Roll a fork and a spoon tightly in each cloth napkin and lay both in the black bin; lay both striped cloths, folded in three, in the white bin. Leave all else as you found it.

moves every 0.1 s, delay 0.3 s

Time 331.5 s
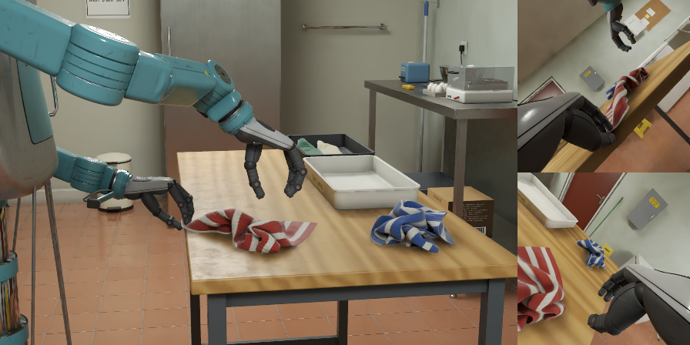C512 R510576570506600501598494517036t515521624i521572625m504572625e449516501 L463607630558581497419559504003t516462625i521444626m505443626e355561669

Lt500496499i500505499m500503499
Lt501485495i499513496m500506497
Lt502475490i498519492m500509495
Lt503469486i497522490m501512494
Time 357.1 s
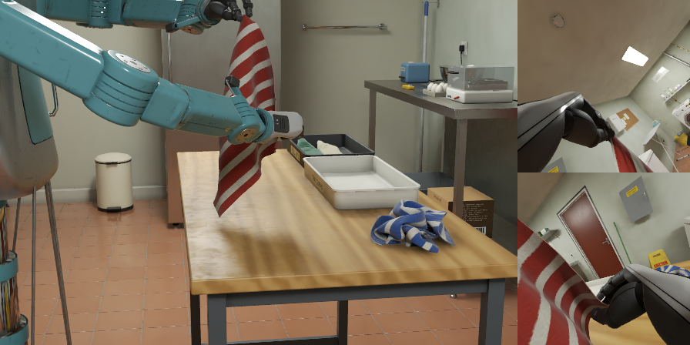C512 R514559632489534593599500512010t515533624i521559625m504557625e451526530 L496500643550547427473588538000t510455623i520458623m504446627e404496720

Rt500505500i500494500m500495500
Rt500505500i500494500m500494500
Rt500506499i500493498
Rm500497498
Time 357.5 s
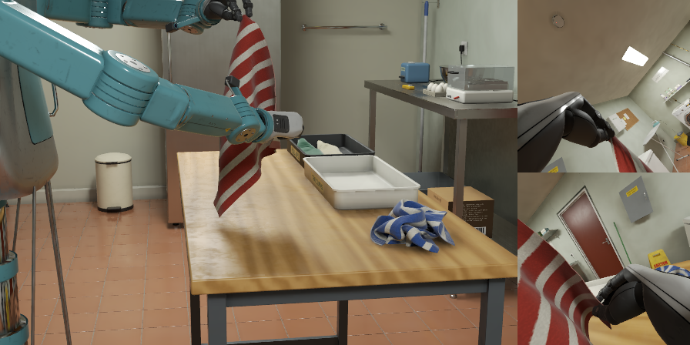C512 R514559632489534593599500512000t515537625i521554626m504552626e451526530 L496500643550547427473588538000t510455623i520458623m504446627e404496720

Rt501518494i498488496m500493496
Rt503528488i497482492m501489493
Rt503531486i497480491m501488494
Rm501490494
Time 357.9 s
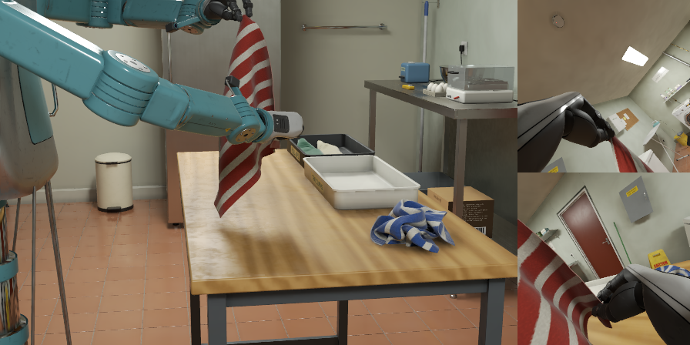C512 R514559632489534593599500512000t515538625i521551626m504551627e451526530 L496500643550547427473588538000t510455623i520458623m504446627e404496720

Rt502530486
Rt503531486i496480490m502493496
hold
hold
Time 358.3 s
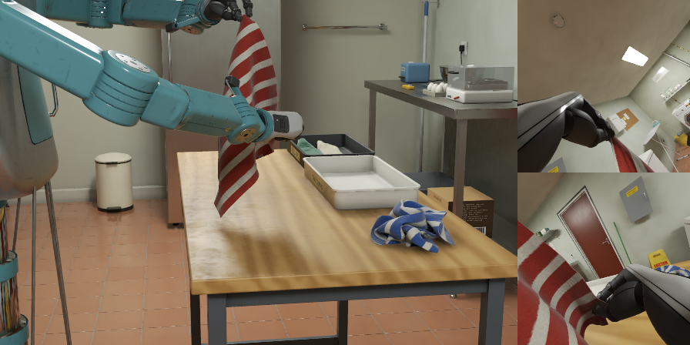C512 R514559632489534593599500512000t516539625i523550625m503545624e451526530 L496500643550547427473588538000t510455623i520458623m504446627e404496720

hold
hold
hold
Re499502501
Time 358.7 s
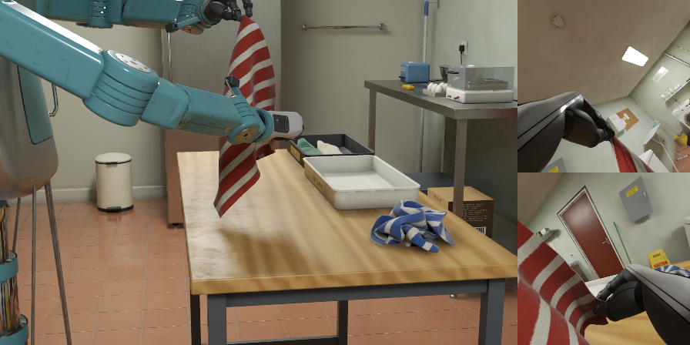C512 R514559632489534593599500512000t516540625i522551626m503546624e451526530 L496500643550547427473588538000t510455623i520458623m504446627e404496720

Re497505501
Re494509502
Re492513502
Re491515504
